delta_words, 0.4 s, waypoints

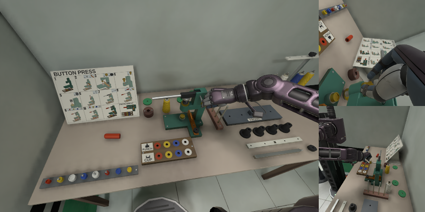R 191 391 347, -31 88 35, -95 -29 -11, 4, tips 13 28 104, 13 54 105, 5 36 62, -8 34 55, -18 32 50. Base. Camera 602, 0 75 67, 100 0 0

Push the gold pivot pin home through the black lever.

R right 0 close 4t499506500i501495500m500500500r500500499l500500500 B500500500
